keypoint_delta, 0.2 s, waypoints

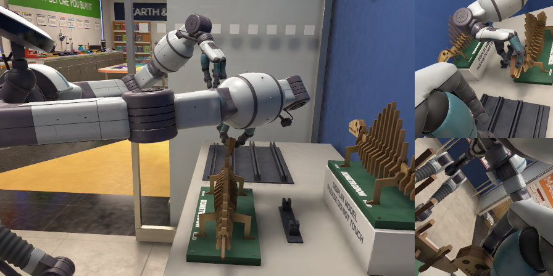R 84 320 1075, -22 89 41, -96 -27 8, 13, tips 21 40 153, 30 73 154, 5 74 155. L 23 170 1348, 0 100 0, -65 0 76, 3, tips 21 -41 153, 24 -75 155, 9 -54 93. Base. Camera 489, 0 28 96, 100 -1 0

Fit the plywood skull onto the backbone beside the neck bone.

R498501501487496500512503498t502523493i500485494m501493497 L499500500498500503504500496t500500500i500500500m500500499 B500500500
